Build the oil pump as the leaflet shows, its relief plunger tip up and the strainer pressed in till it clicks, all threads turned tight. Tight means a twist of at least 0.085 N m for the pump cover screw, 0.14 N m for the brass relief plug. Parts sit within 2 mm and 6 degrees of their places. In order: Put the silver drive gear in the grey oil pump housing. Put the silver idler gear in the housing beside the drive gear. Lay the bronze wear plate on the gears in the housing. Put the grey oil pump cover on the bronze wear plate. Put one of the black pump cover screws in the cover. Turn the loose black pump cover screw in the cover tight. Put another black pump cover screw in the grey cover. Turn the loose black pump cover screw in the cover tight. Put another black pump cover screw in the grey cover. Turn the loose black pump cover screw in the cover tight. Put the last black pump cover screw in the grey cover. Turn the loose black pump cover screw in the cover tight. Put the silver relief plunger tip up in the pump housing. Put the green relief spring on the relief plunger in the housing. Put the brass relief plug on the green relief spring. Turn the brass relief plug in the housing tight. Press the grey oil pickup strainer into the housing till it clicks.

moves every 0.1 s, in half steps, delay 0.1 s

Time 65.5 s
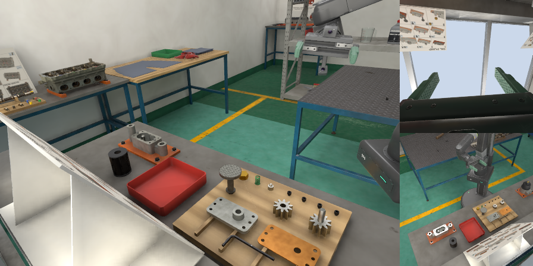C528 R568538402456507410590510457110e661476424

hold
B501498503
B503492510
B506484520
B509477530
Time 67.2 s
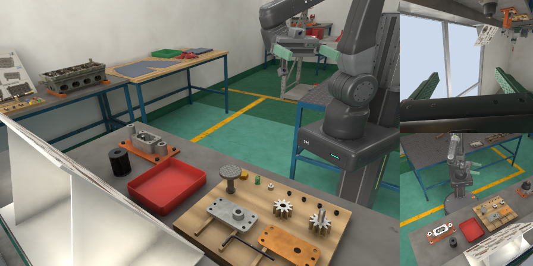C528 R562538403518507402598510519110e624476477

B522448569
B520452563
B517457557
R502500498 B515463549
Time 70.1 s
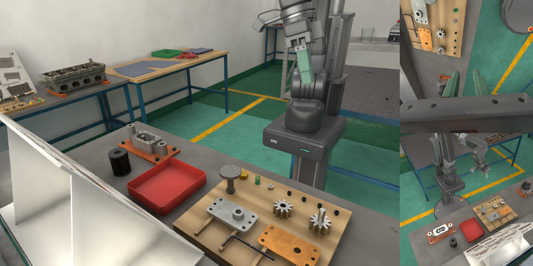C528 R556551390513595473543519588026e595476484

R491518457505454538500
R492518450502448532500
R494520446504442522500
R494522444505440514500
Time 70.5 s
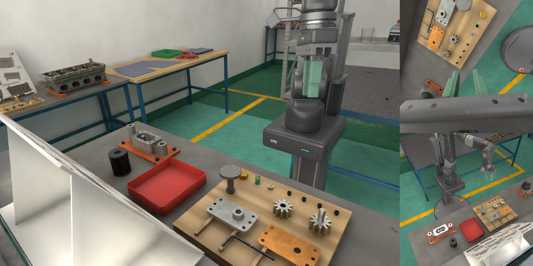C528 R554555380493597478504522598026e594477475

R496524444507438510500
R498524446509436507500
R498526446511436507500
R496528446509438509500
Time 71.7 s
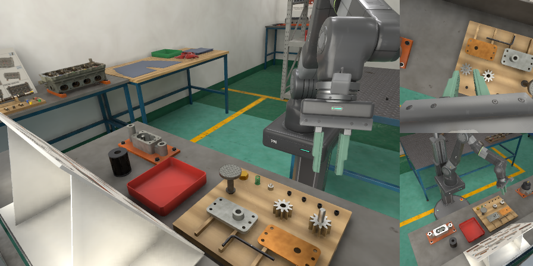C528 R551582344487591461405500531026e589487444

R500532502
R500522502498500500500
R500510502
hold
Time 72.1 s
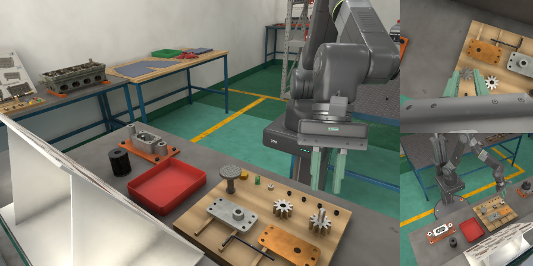C528 R551588343487590459405500530026e588488442

R500498504
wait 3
R500498504
R500496504
R500496504
hold
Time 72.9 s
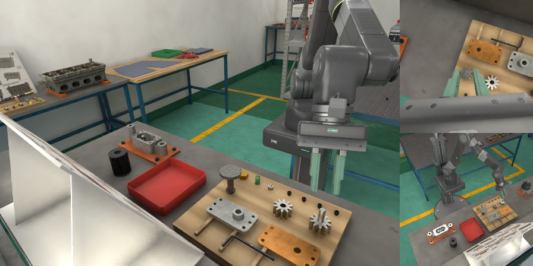C528 R551588344487590459405500530026e588488442

hold
R502520502
R504540500
R504542498
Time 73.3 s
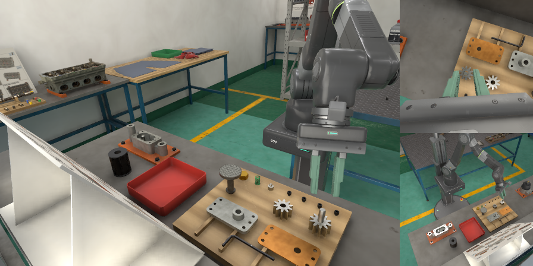C528 R551591344487590459405500530026e588489441

R502534500
R500528502
R500524502
R500520502
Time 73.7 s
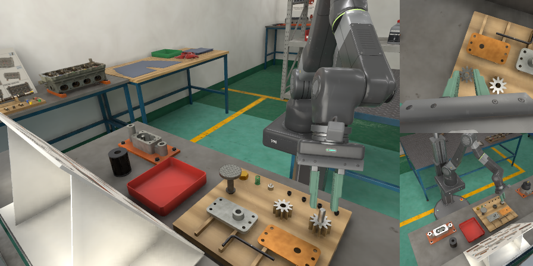C528 R552600343487590459405500530026e588492436

R500518504
R500516504
R500512502
R500508502
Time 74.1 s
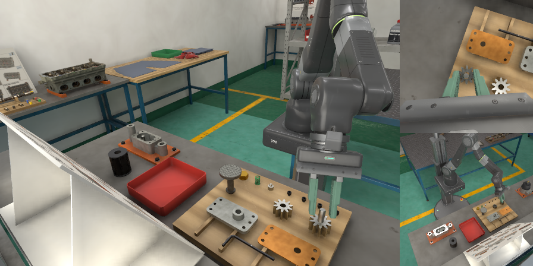C528 R552604343487590459405500530026e587493434

R500504504
hold
hold
R500498502500498500480
hold
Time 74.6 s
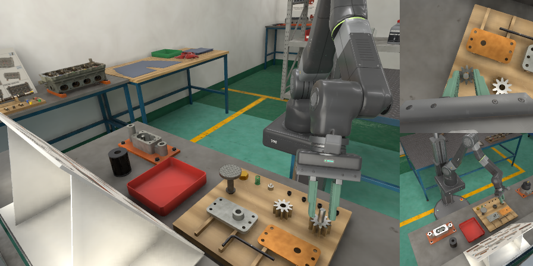C528 R552605343487590459405500530026e587493433

hold
hold
hold
hold
R500480502
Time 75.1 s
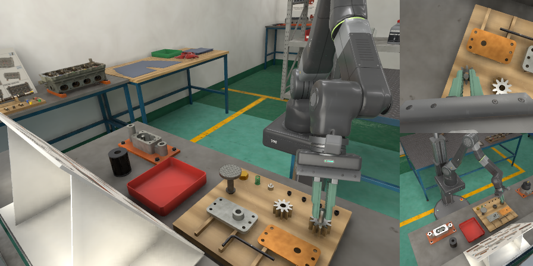C528 R552605343487590459404500529011e587493433

R500462502
R498444506498502500500
R491434513500504500500
R466424533500510500500
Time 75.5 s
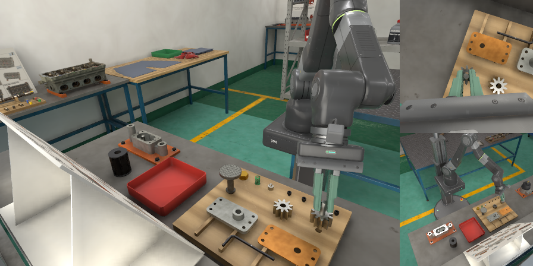C528 R552598344487590459405500530011e588491437

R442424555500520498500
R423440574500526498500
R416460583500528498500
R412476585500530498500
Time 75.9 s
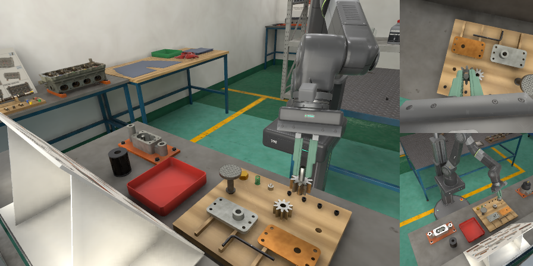C528 R540583354483590461409501542011e586485449

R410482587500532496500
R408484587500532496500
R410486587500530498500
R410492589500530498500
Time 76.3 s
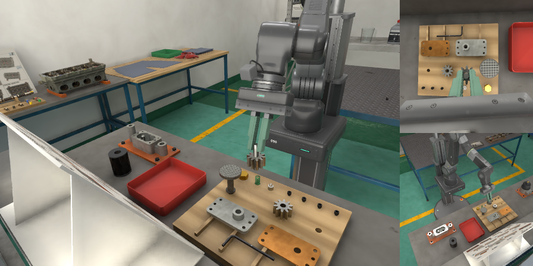C528 R518578375476591466423504564002e581482460

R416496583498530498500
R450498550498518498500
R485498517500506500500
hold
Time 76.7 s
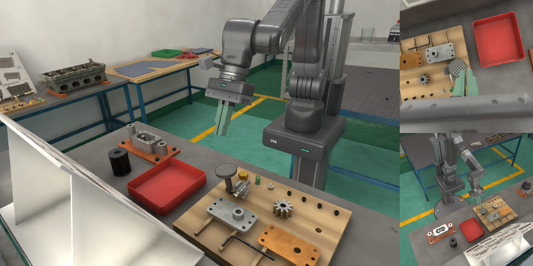C528 R504577388473591468434506575002e579481464

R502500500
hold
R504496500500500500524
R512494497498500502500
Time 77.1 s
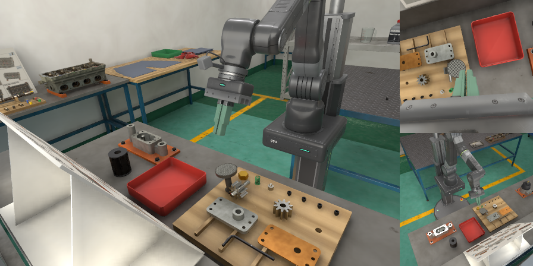C528 R504578388472591469435506575002e579481463

R524498494498498504500
R535514489498498506500
R547532482499498508500
R560552475499496510500
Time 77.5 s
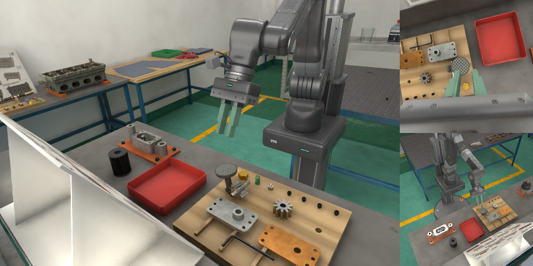C528 R510579386469590468434504575026e582481463

R560566475499496512500
R547568482499498508500
R527562492498498504500
R512550497498498502500
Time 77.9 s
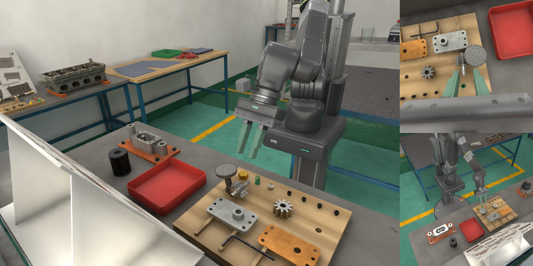C528 R521593381464587467432500573026e582483456

R506536500
R502526502
R500516504
hold
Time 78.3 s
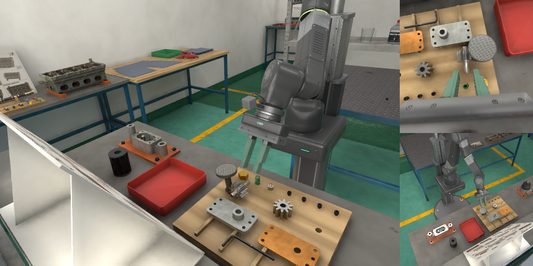C528 R522601380464587466431500573026e581485452

R500500502
hold
hold
R496512498
R491522493
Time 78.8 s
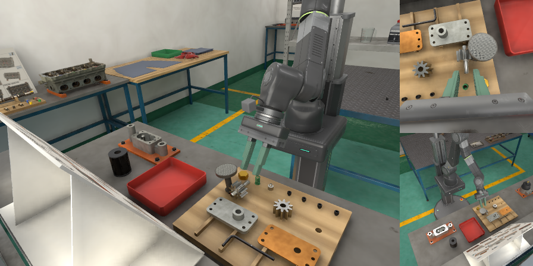C528 R522602380464587466431500573026e580485451

R491526491
R491522493
R494516494
R496512496
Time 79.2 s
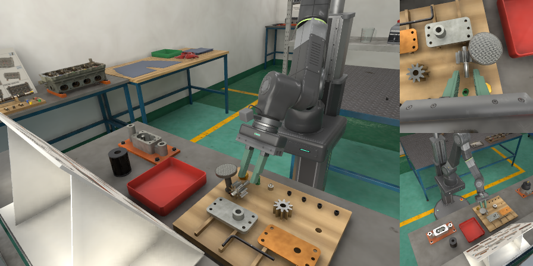C528 R520607378464587466431500573026e577488446

R496508496
R498506498
R500504500
hold
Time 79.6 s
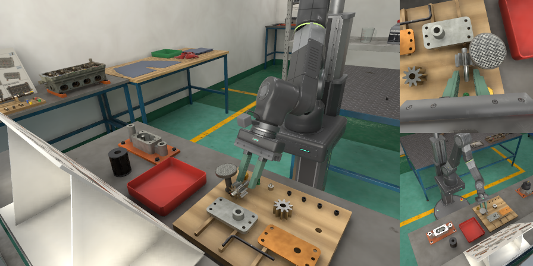C528 R519610377464587466431500573026e576489444

R500498502
R500498502498500500480
hold
hold
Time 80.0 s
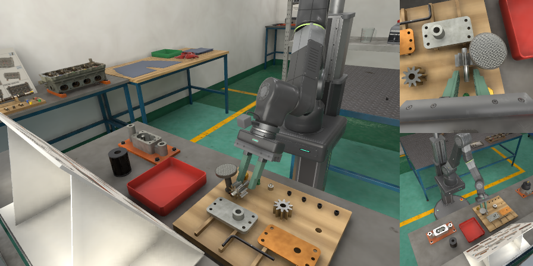C528 R519610377464587465431500573024e575489444

hold
hold
hold
R504494502
R508492499
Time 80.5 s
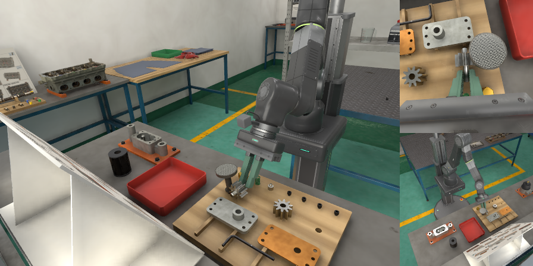C528 R519610377464587465431500573011e576489445

R514486497
R520484495500500502500
R525478492
R529472492
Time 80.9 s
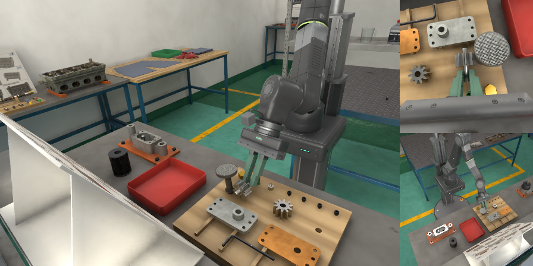C528 R523607376463587466431499573011e579488446

R527464492
R522458494
R512454497
R504452502
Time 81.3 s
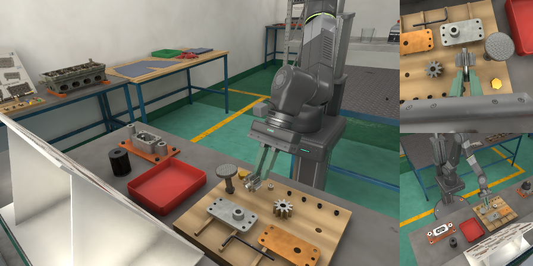C528 R528600374463587466431500573011e583485451

R498442504500498498500
R492434507502496498500
R476444522511486491500
R461462537519472485500
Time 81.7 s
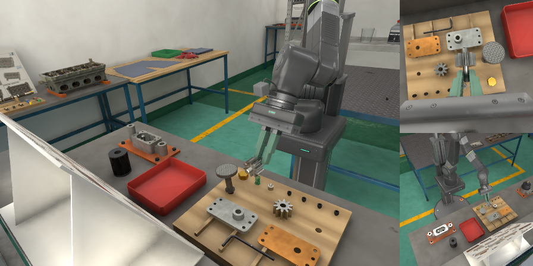C528 R527587375466588467429499571011e585482459

R449472544525464480500
R440478555530458478500
R431486565536452477500
R423492572541450481500
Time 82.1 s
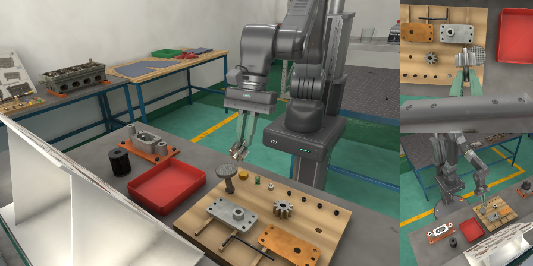C528 R517582384485596477414499552011e579482459

R420494576545450487500
R418496578545450491500
R418496578546450495500
R416496581548448498500
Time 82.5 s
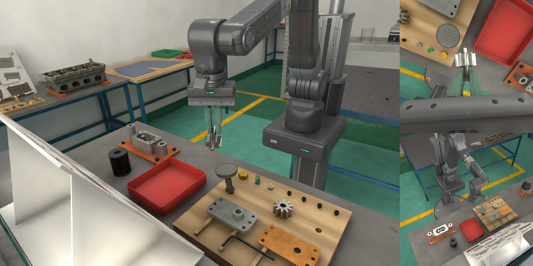C528 R497581402501599510401500511011e562491450

R416496581548448504500
R414496579547450509500
R412496579545450513500
R412496577546448519500
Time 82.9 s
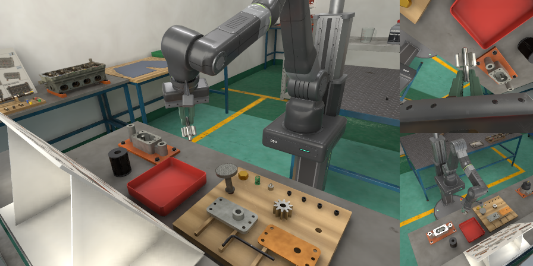C528 R479580419488590542404500473011e554496446

R411498575544448523500
R411500573540448527500
R415502569536450527500
R426506560532454528500
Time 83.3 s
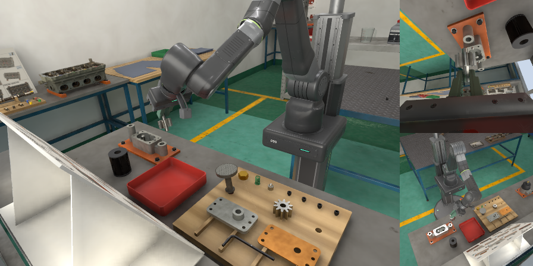C528 R459580434455569556421499438011e551496449

R441516547524462524500
R462526529515472517500
R479532516509484511500
R492530507504492506500
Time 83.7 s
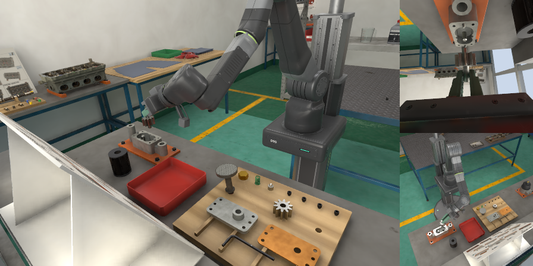C528 R448584443433552552438500421011e546498452

R498522502
R502512502
hold
hold
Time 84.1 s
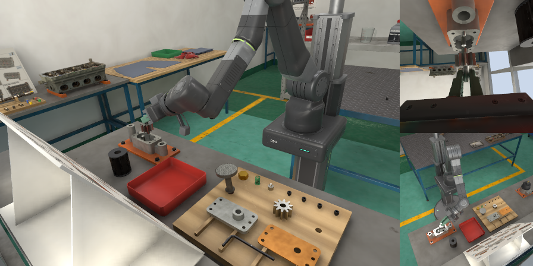C528 R447589444431551552440500420011e544499451

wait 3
R504496500
hold
hold
R502498500
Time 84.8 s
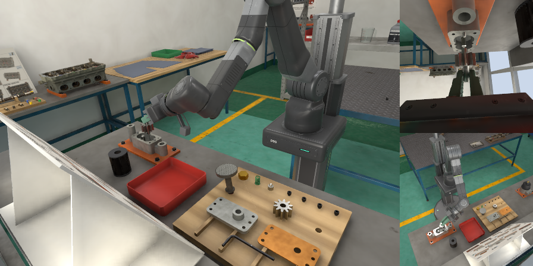C528 R447589443431551551440500420011e544499451

R502500500
R502504500
R502508500
R502510502
R502508502502502502500
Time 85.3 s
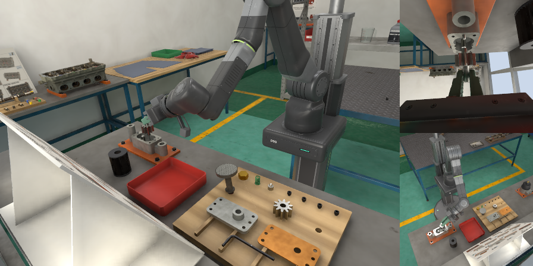C528 R447590443431551551440500420011e543500450

R502508500
R502508500
R502508502
R502508502
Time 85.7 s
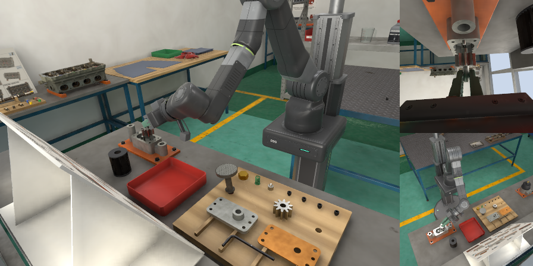C528 R447593443431550553439500420011e542501449

R502508500
R502508500500502500500
R502508500
R502508502
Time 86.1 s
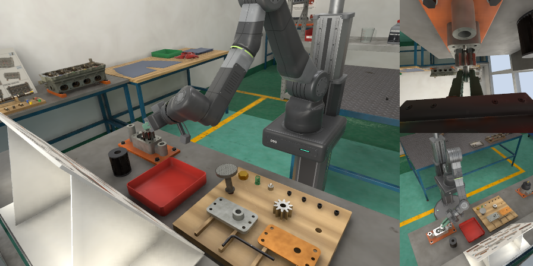C528 R447595443432550553439500421011e541503448

R502508502
R502508502
R502508500
R502508500
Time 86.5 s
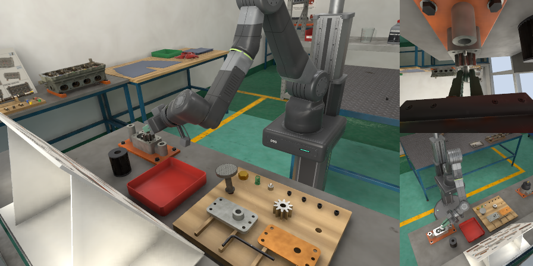C528 R447597443432550553439500421011e540504448

R502508500
R502508500
R502510500
R502510500
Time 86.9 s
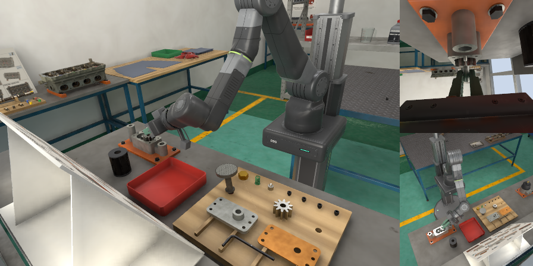C528 R447600443432550553439500421011e539505447

R502508500
R504506500
R504504500
R502502500
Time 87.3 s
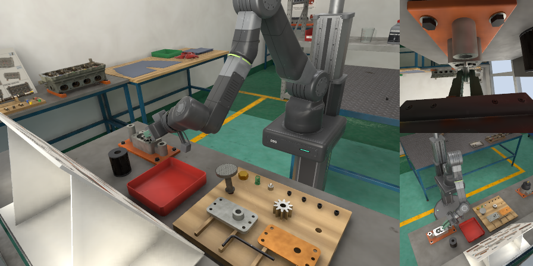C528 R447602443432550553439500421011e538506446

hold
hold
R502498500500500502510
hold
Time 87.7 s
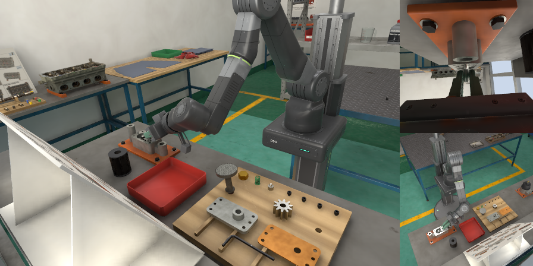C528 R447603443432550553439500421011e537506446

R502498500500500500500
hold
hold
hold
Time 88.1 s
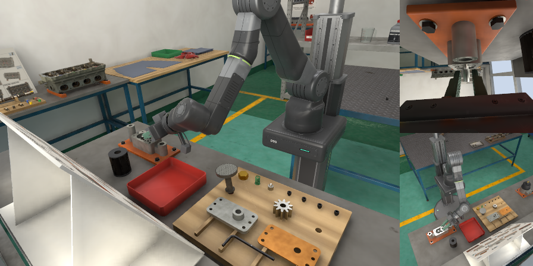C528 R447603443432550553439500421021e537506446

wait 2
R502482502
R504464500500500500531
R508450497496500496500
R513448491487502491500
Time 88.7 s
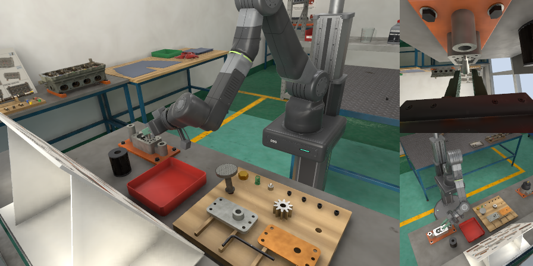C528 R448596443432551553439500421021e541503448

R526458478471506482500
R541476463458508473500
R553486452450508470500
R556492448448510472500
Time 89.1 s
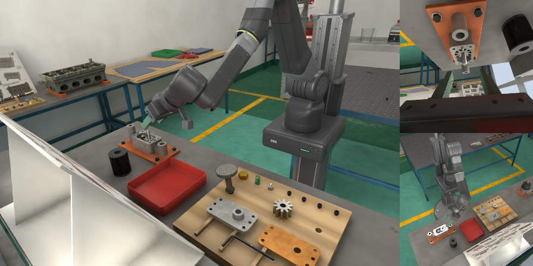C528 R455590436446575537434489426052e551494453

R558494443446512476500
R560496439446514478500
R563496437446514482500
R565494433447516484500
